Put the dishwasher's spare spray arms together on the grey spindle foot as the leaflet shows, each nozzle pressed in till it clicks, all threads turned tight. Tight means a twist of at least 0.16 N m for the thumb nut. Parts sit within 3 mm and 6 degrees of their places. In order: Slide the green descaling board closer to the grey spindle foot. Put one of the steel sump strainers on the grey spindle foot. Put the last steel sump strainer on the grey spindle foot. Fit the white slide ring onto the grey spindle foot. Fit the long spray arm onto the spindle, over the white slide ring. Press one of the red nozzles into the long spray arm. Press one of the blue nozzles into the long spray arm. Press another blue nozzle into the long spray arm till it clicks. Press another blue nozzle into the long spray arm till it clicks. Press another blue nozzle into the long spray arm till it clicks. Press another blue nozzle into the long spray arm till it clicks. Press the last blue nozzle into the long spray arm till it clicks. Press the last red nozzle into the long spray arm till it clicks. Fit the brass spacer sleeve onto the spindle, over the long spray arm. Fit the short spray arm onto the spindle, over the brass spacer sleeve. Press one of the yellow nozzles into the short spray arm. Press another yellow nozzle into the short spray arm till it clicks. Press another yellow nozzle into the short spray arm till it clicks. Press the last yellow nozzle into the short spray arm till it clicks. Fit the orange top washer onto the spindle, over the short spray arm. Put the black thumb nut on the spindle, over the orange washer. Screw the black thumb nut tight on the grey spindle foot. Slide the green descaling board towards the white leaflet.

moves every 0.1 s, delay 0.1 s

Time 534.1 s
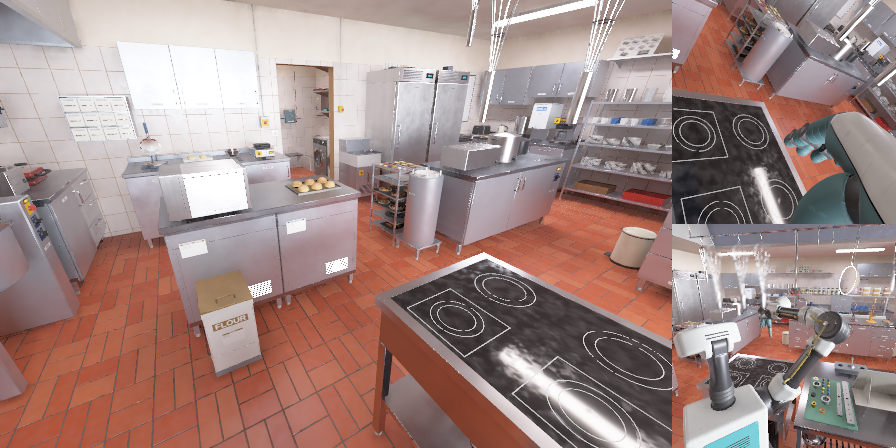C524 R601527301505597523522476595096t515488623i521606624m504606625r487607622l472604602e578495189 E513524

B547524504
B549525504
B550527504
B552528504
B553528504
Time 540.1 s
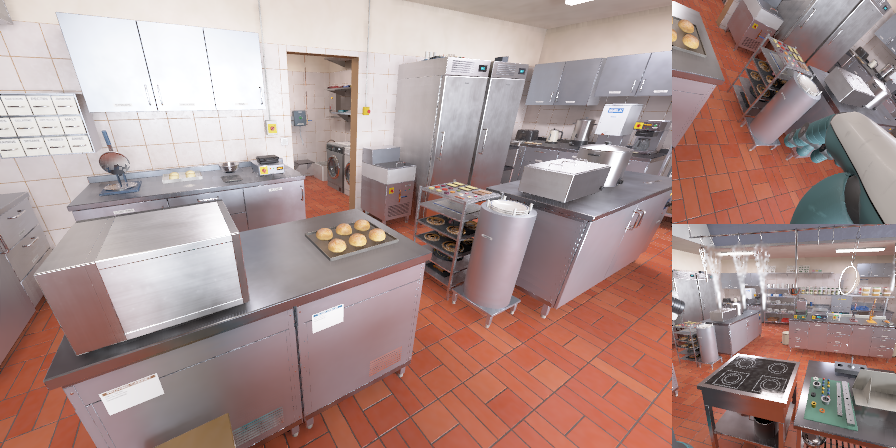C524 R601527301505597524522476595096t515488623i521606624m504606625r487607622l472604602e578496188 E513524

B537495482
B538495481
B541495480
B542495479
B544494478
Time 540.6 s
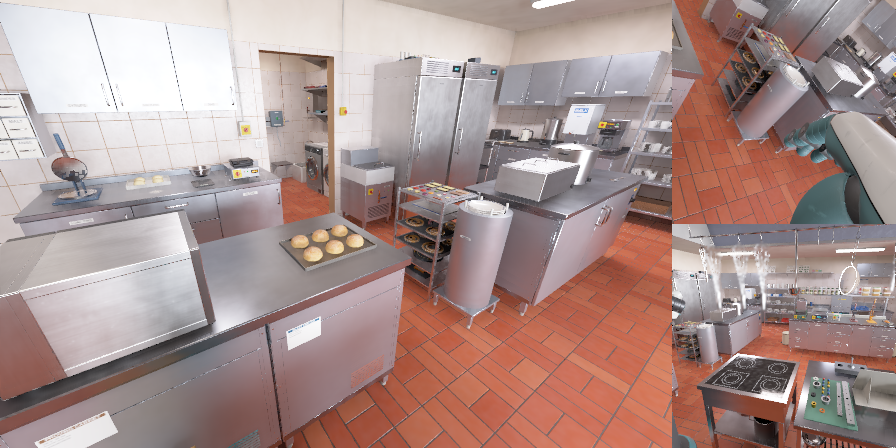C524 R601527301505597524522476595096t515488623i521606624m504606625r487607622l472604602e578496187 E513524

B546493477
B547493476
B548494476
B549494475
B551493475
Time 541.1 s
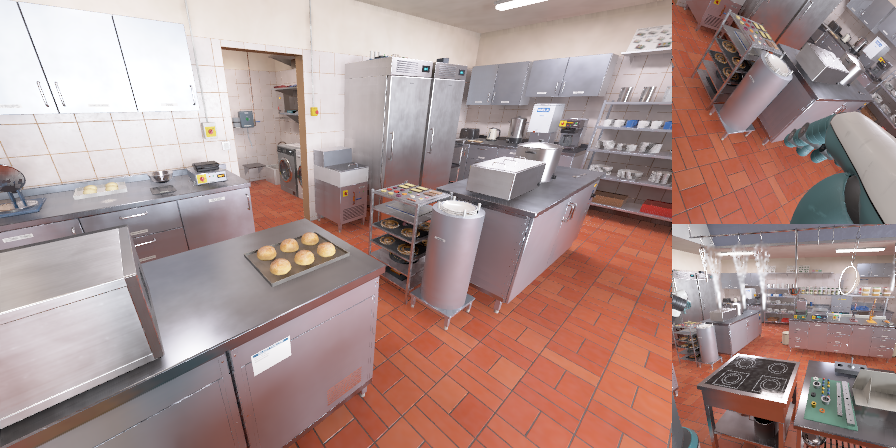C524 R601527301505597524522476595096t515488623i521606624m504606625r487607622l472604602e579496189 E513524

B551493475
R499499502 B553493474
B554492472
B555492472
B555492473
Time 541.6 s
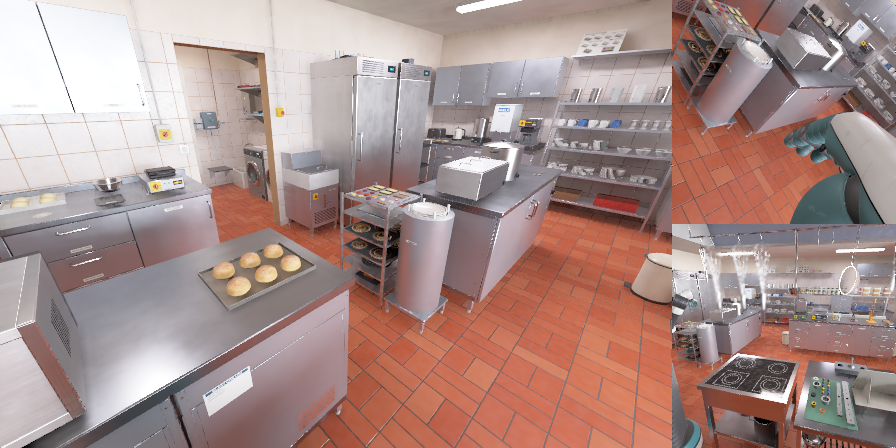C524 R601527301505597523522476595096t515488623i521606624m504606625r487607622l472604602e578496187 E513524

B556492472
B557492471
B557492471
B558492472
B558492471
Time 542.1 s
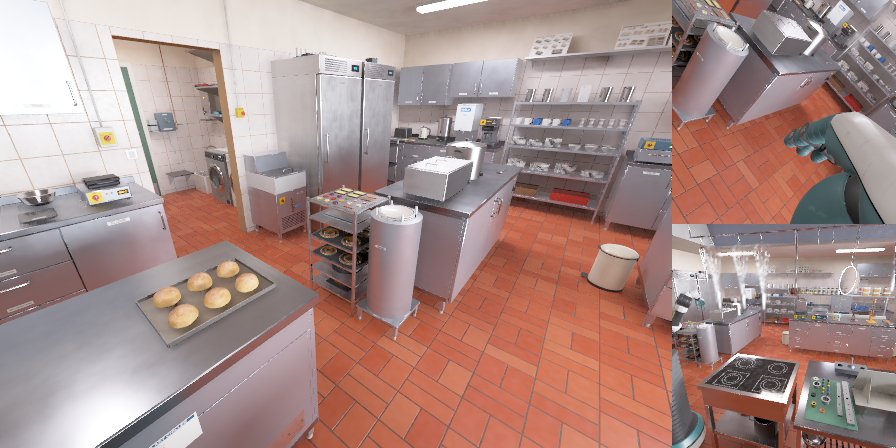C524 R601527301505597524522476595096t515488623i521606624m504606625r487607622l472604602e579496189 E513524

B557492471
B558492471
B559492471
B559492471
B558492471
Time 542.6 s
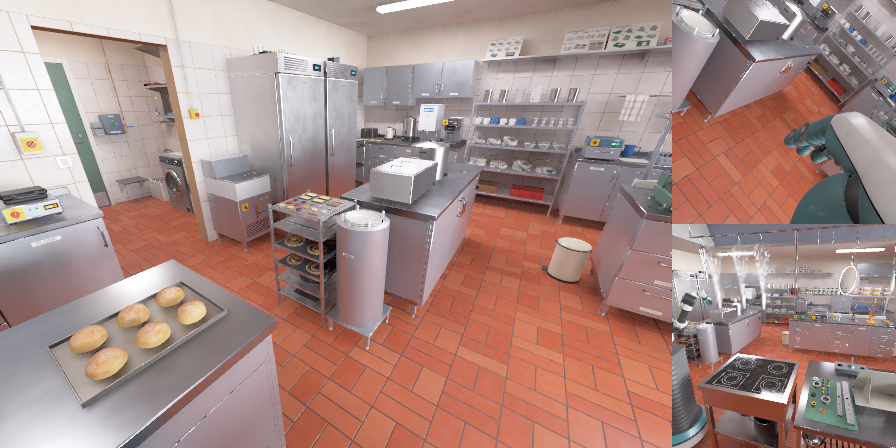C524 R601527301505597524522476595096t515488623i521606624m504606625r487607622l472604602e578496187 E513524

B557492471
B557491471
B557492472
B557492472
B556492472
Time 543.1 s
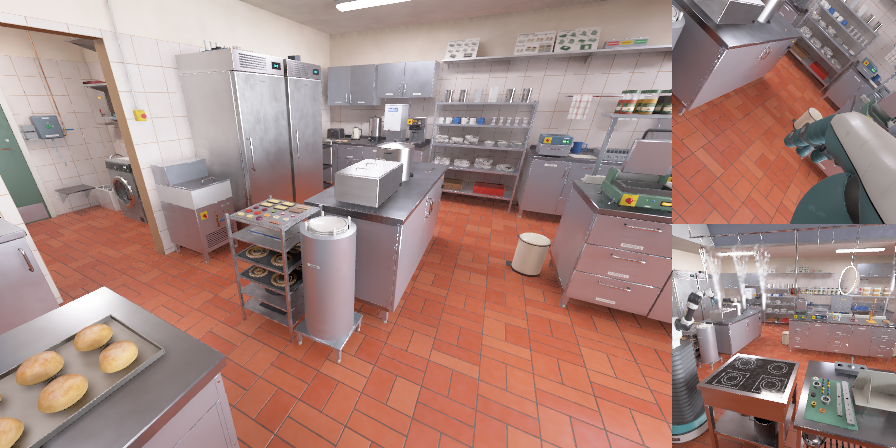C524 R601527301505597523522476595096t515488623i521606624m504606625r487607622l472604602e578496186 E513524

B555492472
B554493473
B554493473
B553492473
B552492474
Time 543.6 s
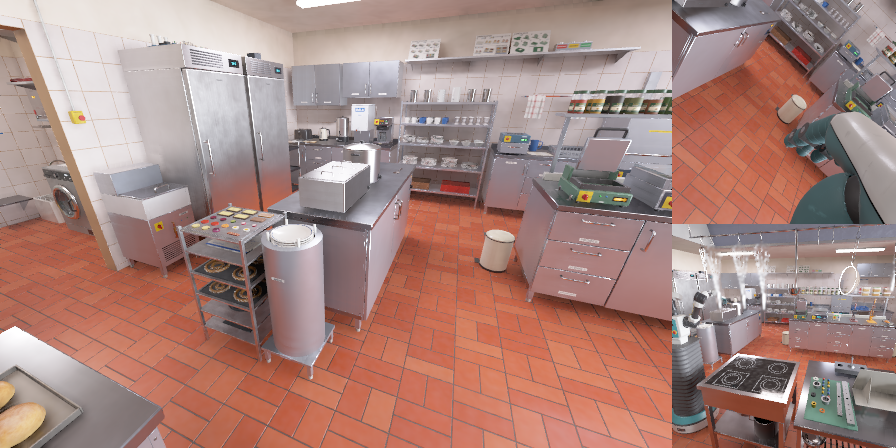C524 R601527301505597523522476595096t515488623i521606624m504606625r487607622l472604602e578496186 E513524

B551493475
B549494475
B548494476
B547493476
B546493477
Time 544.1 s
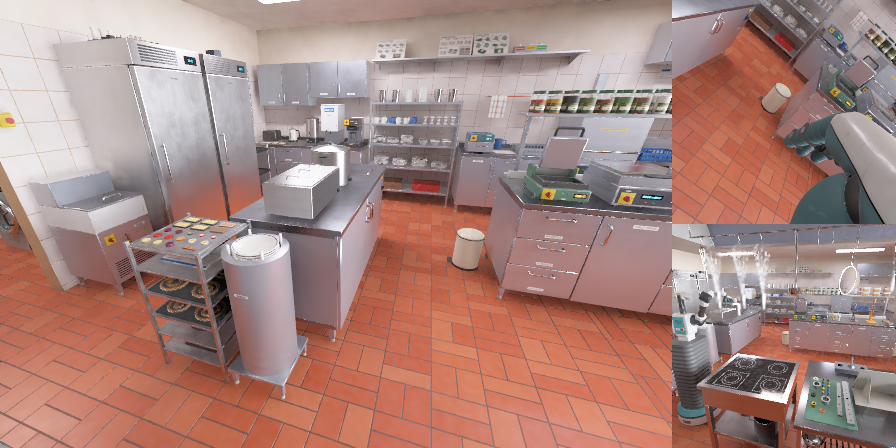C524 R601527301505597523522476595096t515488623i521606624m504606625r487607622l472604602e578496187 E513524

B544494478
B543495479
B540495480
B539495480
B537495481
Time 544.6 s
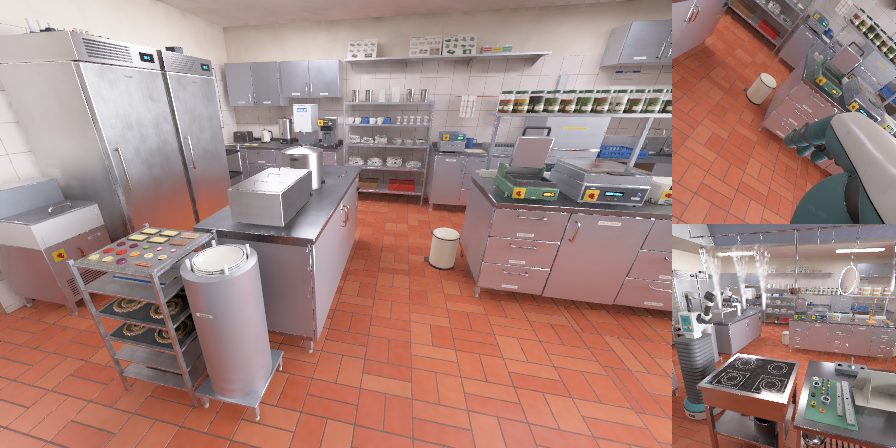C524 R601527301505597523522476595096t515488623i521606624m504606625r487607622l472604602e578496187 E513524

B536495482
B534495483
B532496484
B530496485
B528497486
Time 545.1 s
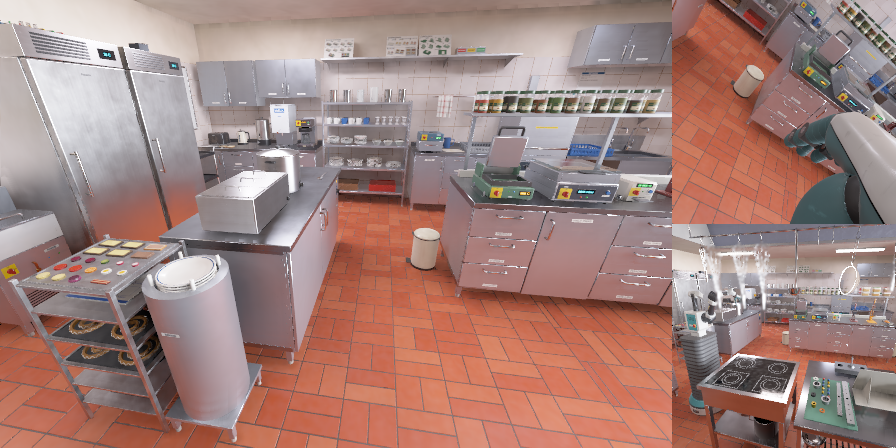C524 R601527301505597523522476595096t515488623i521606624m504606625r487607622l472604602e578496188 E513524

B526497487
B524497488
B521497490
B519498491
B517498492
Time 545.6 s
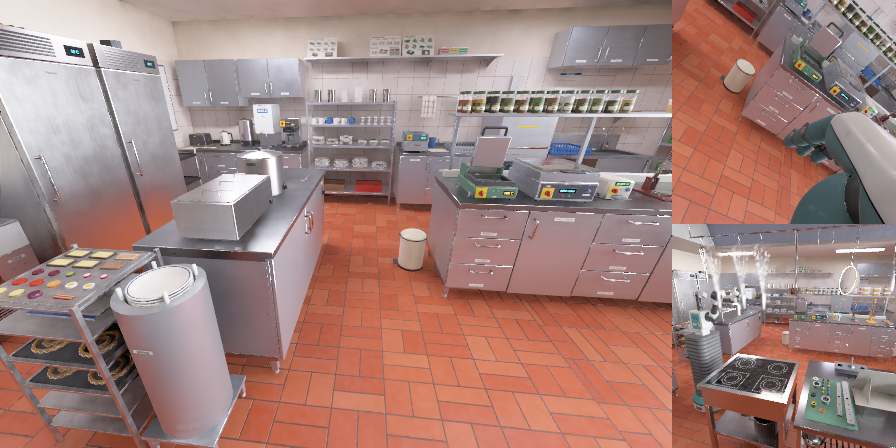C524 R601527301505597523522476595096t515488623i521606624m504606625r487607622l472604602e578496188 E513524

B515498492
B512498493
B510499495
B508499496
B506499497
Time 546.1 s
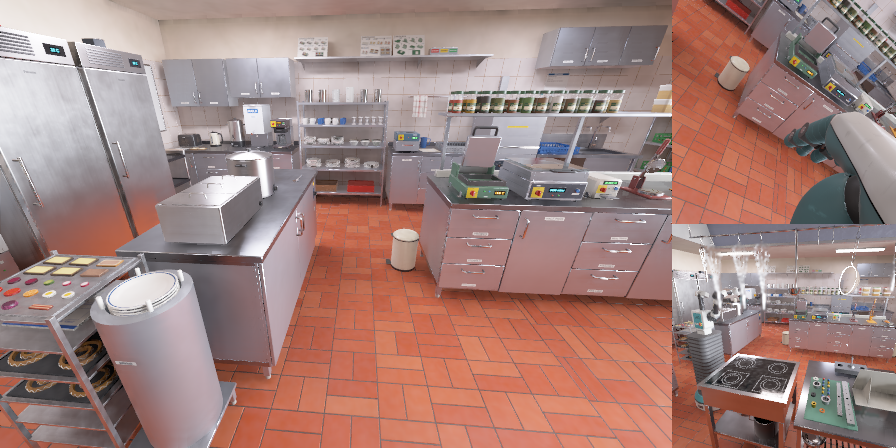C524 R601527301505597523522476595096t515488623i521606624m504606625r487607622l472604602e578496188 E513524

hold
hold
hold
hold
B501500499
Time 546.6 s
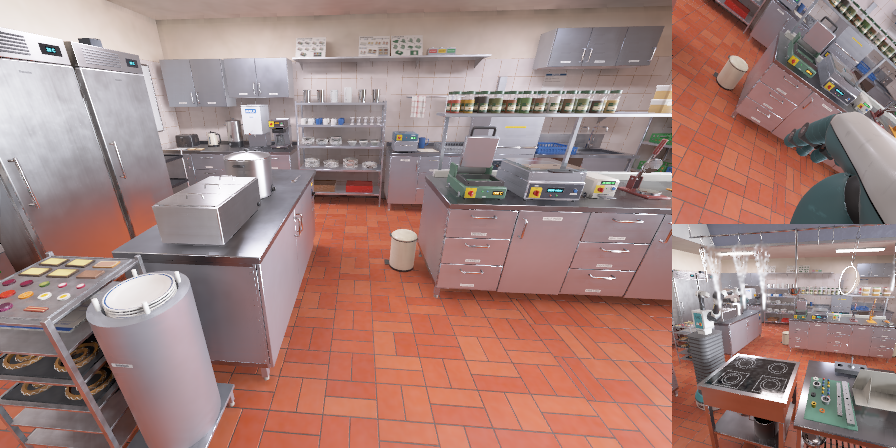C524 R601527301505597523522476595096t515488623i521606624m504606625r487607622l472604602e578496188 E513524

B503499498
B505499496
B508499493
B510498491
B513497489
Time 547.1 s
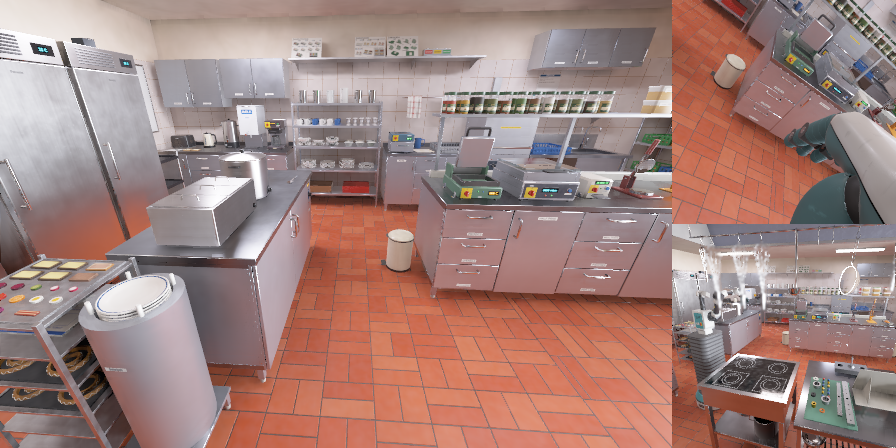C524 R601527301505597524522476595096t515488623i521606624m504606625r487607622l472604602e579496189 E513524

B515497486
B518496484
B520495482
B523495480
B525495479
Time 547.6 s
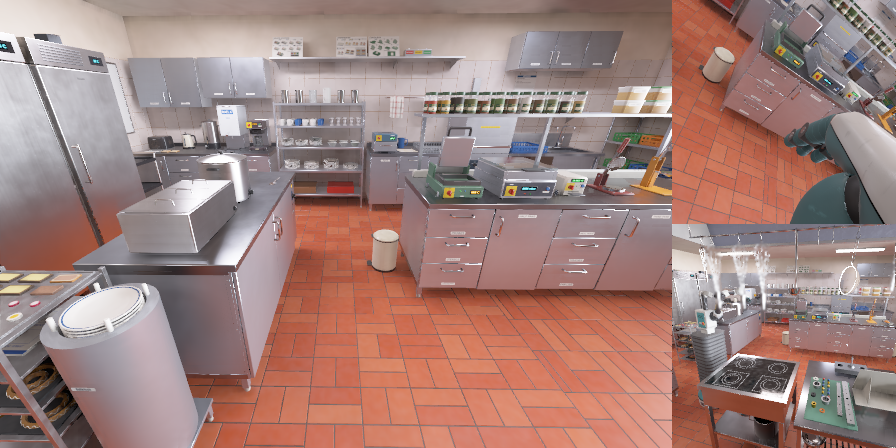C524 R601527301505597524522476595096t515488623i521606624m504606625r487607622l472604602e579496189 E513524

B527494477
B529494474
B531493472
B533492471
B535492469
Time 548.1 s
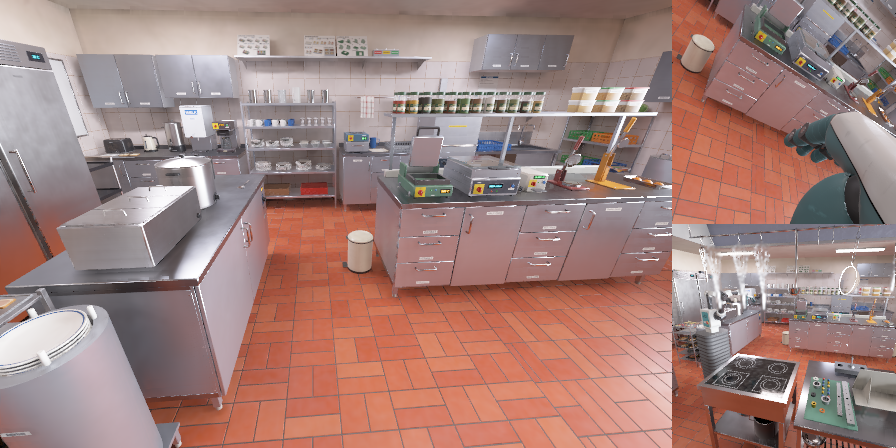C524 R601527301505597524522476595096t515488623i521606624m504606625r487607622l472604602e579496189 E513524

B537492467
B540491465
B541490464
B542490463
B544490461
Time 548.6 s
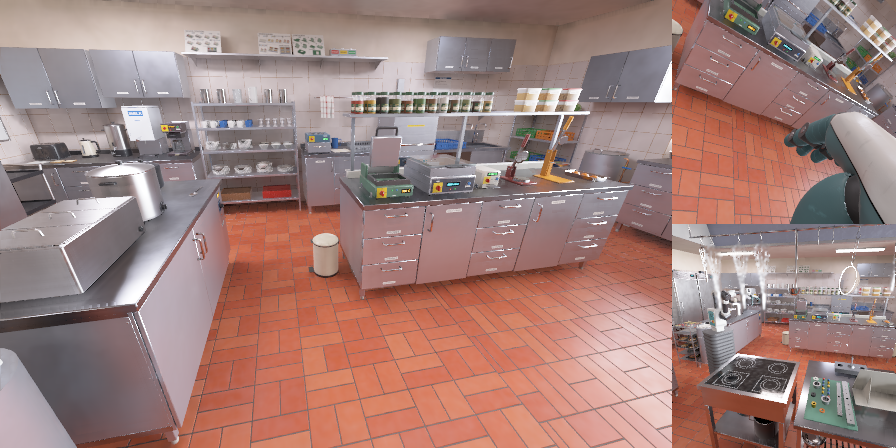C524 R601527301505597523522476595096t515488623i521606624m504606625r487607622l472604602e579496187 E513524

B546489459
B548488458
B549488457
B550488455
B552488454
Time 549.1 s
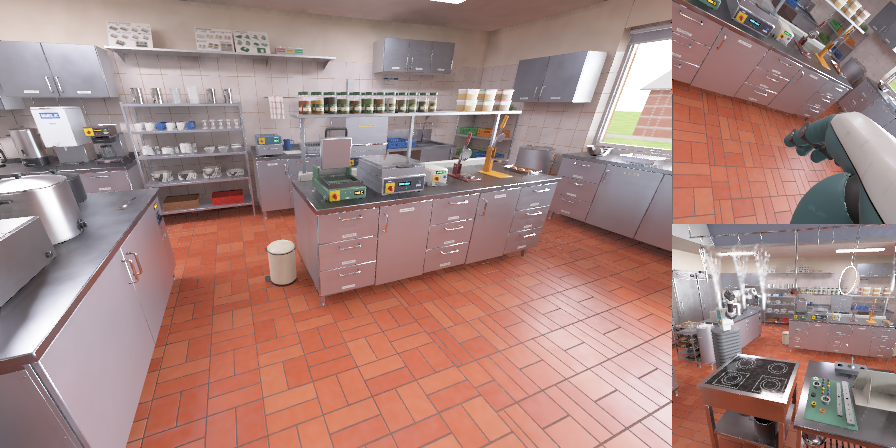C524 R601527301505597523522476595096t515488623i521606624m504606625r487607622l472604602e579496187 E513524

B553488454
B553487453
B554486451
B555486451
B556486451
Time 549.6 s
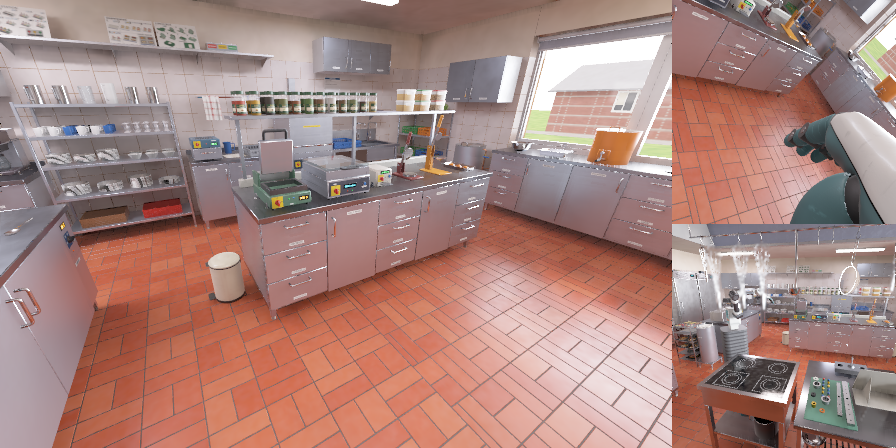C524 R601527301505597523522476595096t515488623i521606624m504606625r487607622l472604602e579496187 E513524

B557486450
B556486450
B557486449
B557486449
B557486449
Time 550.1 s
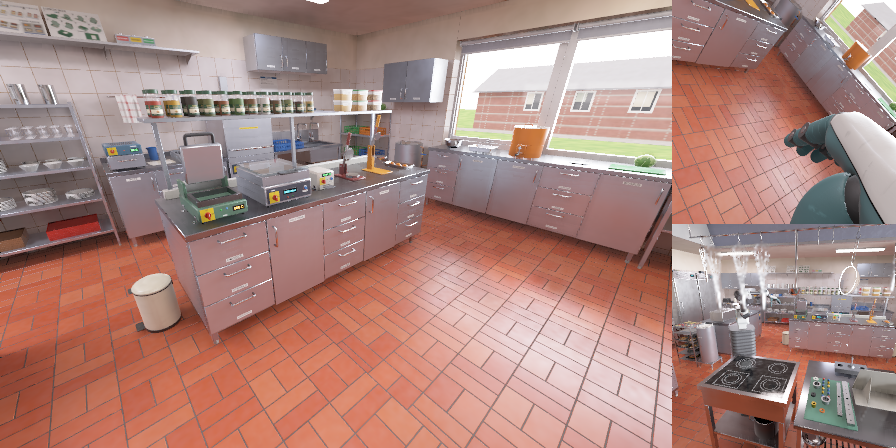C524 R601527301505597523522476595096t515488623i521606624m504606625r487607622l472604602e579496188 E513524

B557486450
B558486449
B558486449
B557486450
B557486450
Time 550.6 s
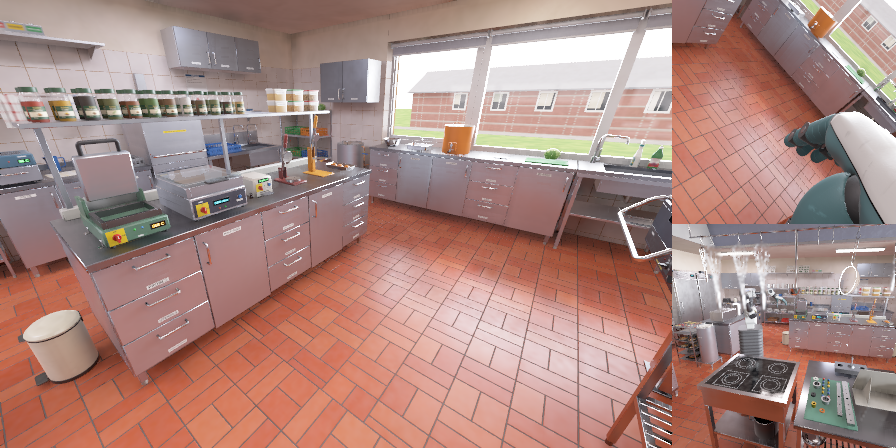C524 R601527301505597523522476595096t515488623i521606624m504606625r487607622l472604602e579496187 E513524

B556486450
B556486450
B554487452
B554487452
B553487453
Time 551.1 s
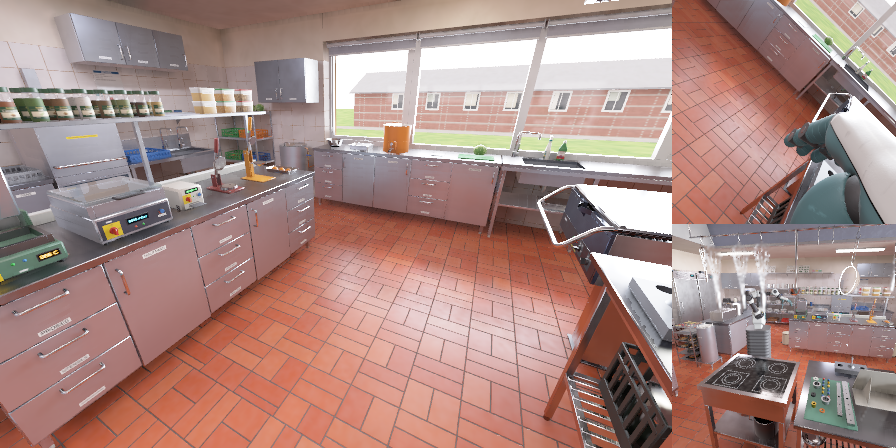C524 R601527301505597523522476595096t515488623i521606624m504606625r487607622l472604602e579496188 E513524

B553487454
B551488455
B549488456
B548488457
B547489459
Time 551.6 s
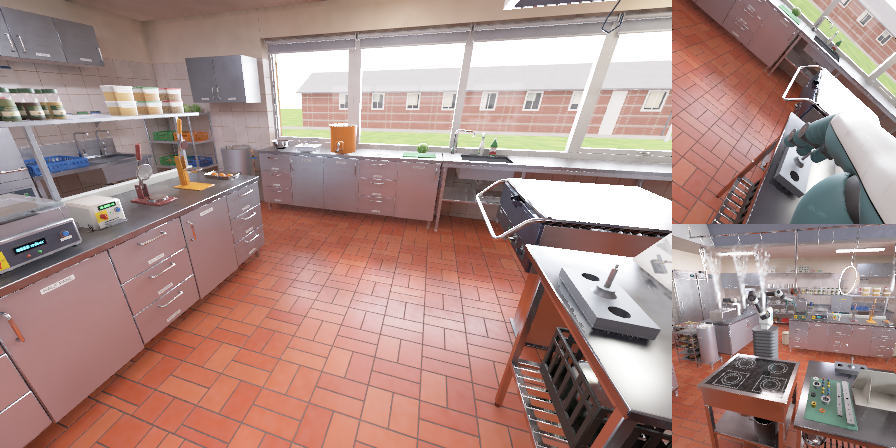C524 R601527301505597523522476595096t515488623i521606624m504606625r487607622l472604602e578496187 E513524

B546489459
B544490461
B542490463
B540491465
B539491465
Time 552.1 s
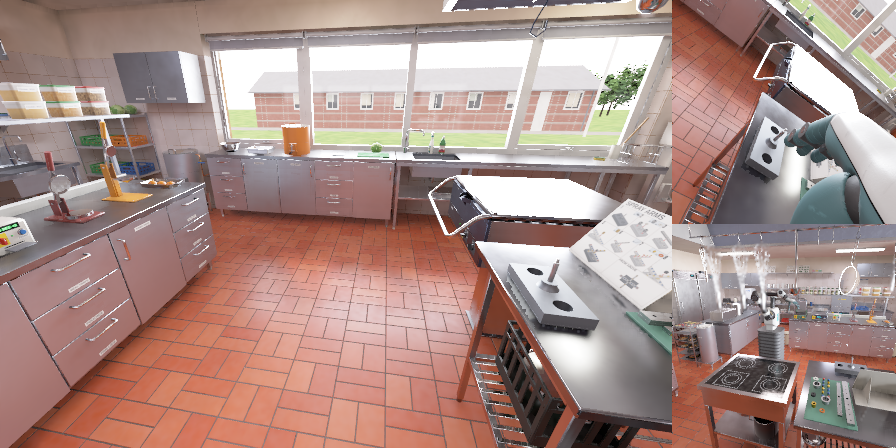C524 R601527301505597523522476595096t515488623i521606624m504606625r487607622l472604602e578496187 E513524

B537491467
B535492469
B533493471
B530493473
B528493475
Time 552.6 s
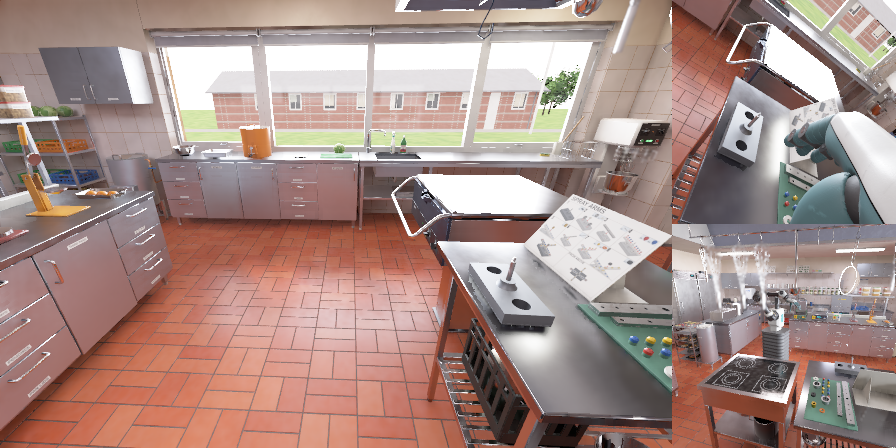C524 R601527301505597523522476595096t515488623i521606624m504606625r487607622l472604602e578496187 E513524

B527494477
B524495479
B522495481
B519496483
B517497485
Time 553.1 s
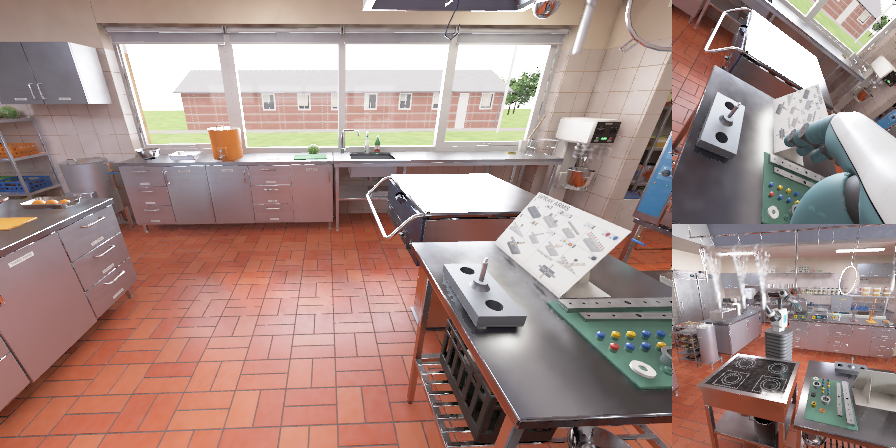C524 R601527301505597523522476595096t515488623i521606624m504606625r487607622l472604602e578496188 E513524

B515497487
B512497490
B509498492
B507499494
B504499496
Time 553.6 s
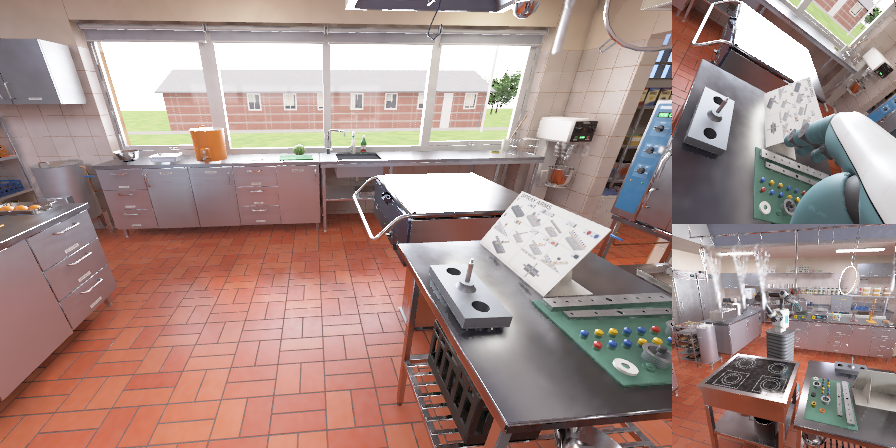C524 R601527301505597523522476595096t515488623i521606624m504606625r487607622l472604602e578496188 E513524

hold
hold
hold
hold
hold
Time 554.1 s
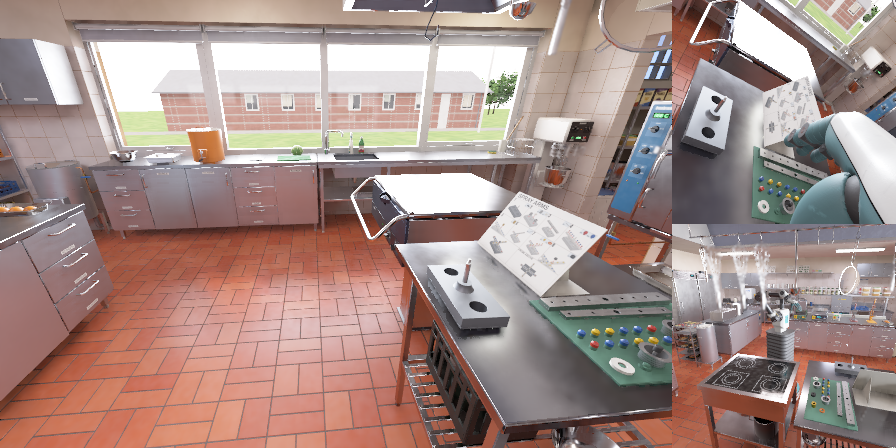C524 R601527301505597523522476595096t515488623i521606624m504606625r487607622l472604602e578496189 E513524

hold
B501501499
B504503495
B509507488
B515512481
B521517474
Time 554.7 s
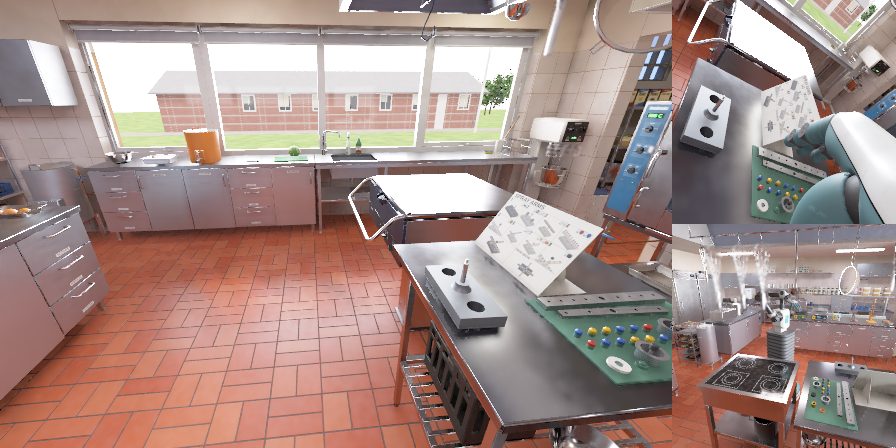C524 R600527301505597524522476594096t515488623i521606624m504606625r487607622l472604602e577495190 E513524

B526520468
B531524462
B536527456
B541530450
B544533446
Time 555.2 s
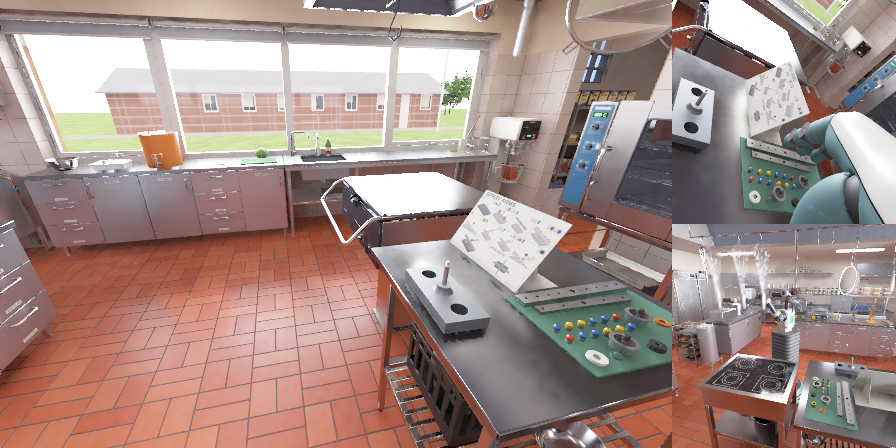C524 R600527302505597524522476595096t515488623i521606624m504606625r487607622l472604602e576495191 E513524

B547535442
B551537438
B553539435
B556541432
B557541431
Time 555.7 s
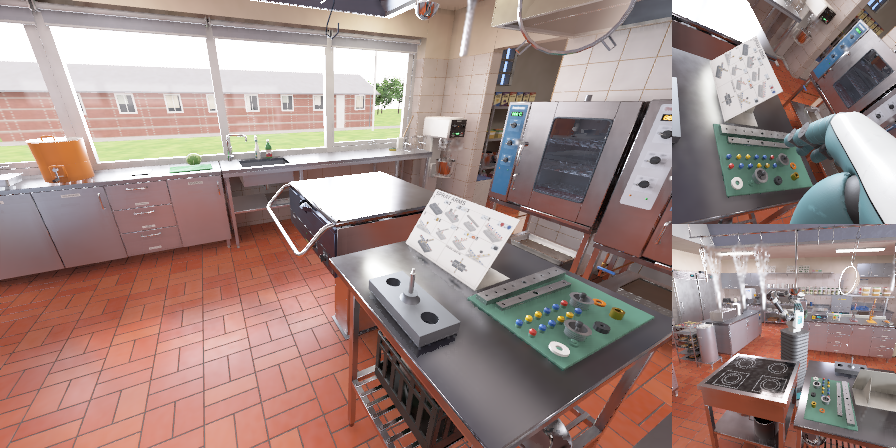C524 R601527302505597524522476595096t515488623i521606624m504606625r487607622l472604602e578495190 E513524

B559542429
B557541430
B558542430
B556541432
B556540433
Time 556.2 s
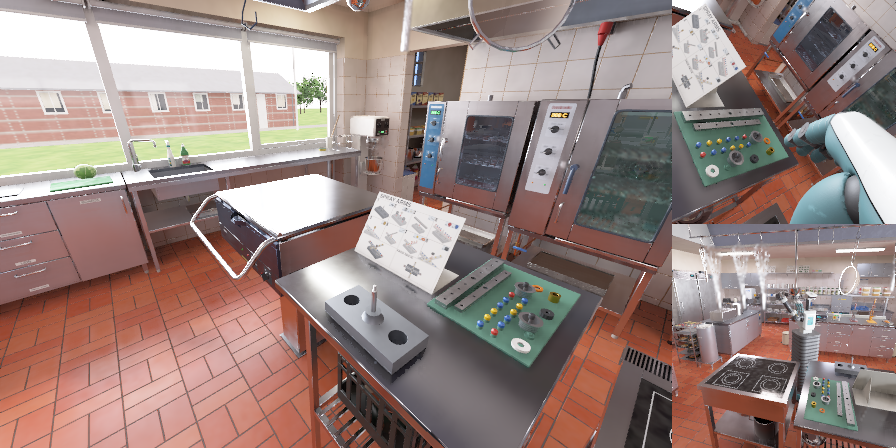C524 R601527301505597523522476595096t515488623i521606624m504606625r487607622l472604602e580496188 E513524

B553538435
B551537437
B548535442
B544533447
B540530451
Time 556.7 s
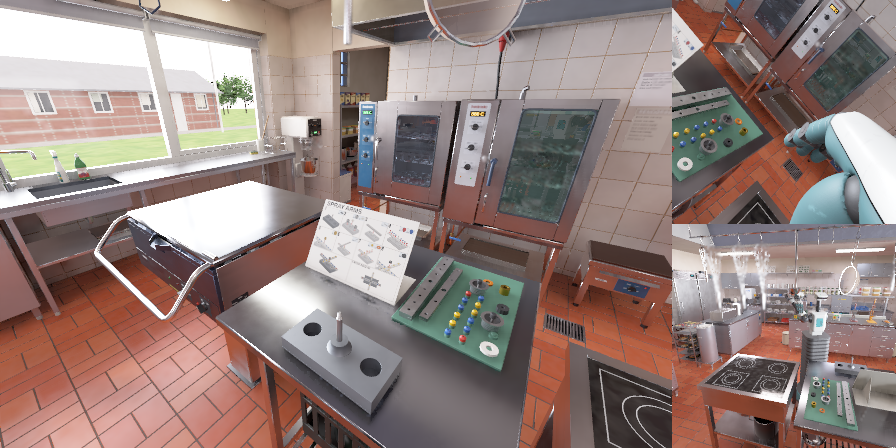C524 R601527301505597523522476595096t515488623i521606624m504606625r487607622l472604602e580496188 E513524

B535527456
B531524461
B526520467
B521516474
B515512481
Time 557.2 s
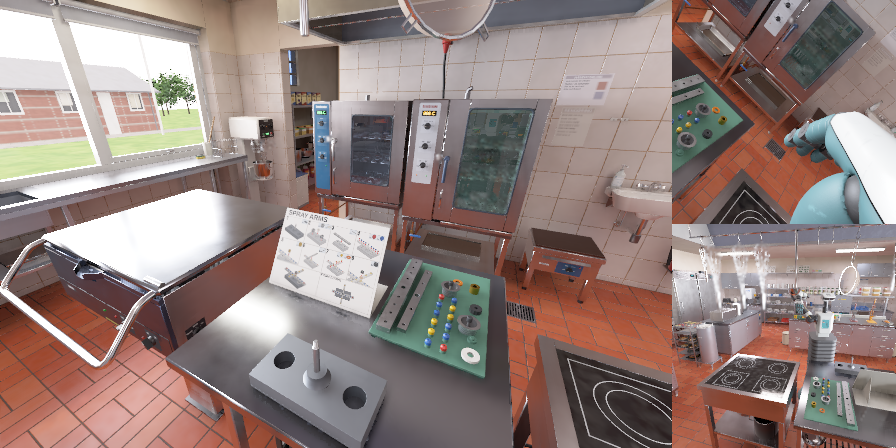C524 R601527301505597523522476595096t515488623i521606624m504606625r487607622l472604602e579496188 E513524

B510507488
hold
hold
hold
hold
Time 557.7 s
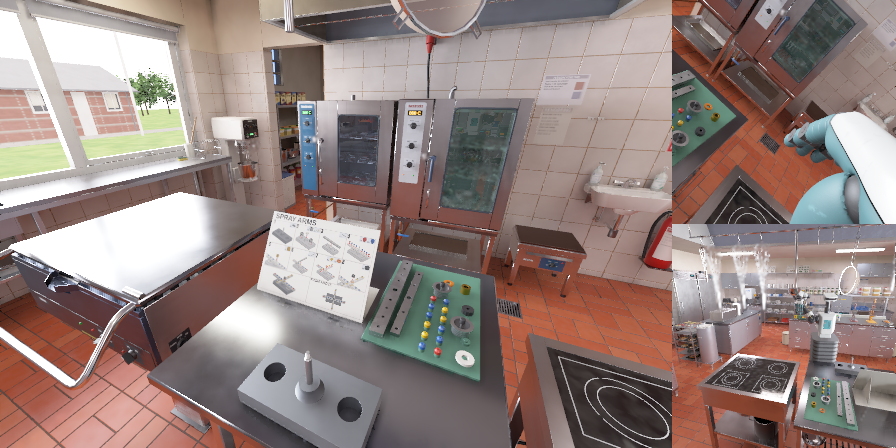C524 R601527301505597523522476595096t515488623i521606624m504606625r487607622l472604602e580496188 E513524

hold
hold
hold
hold
hold
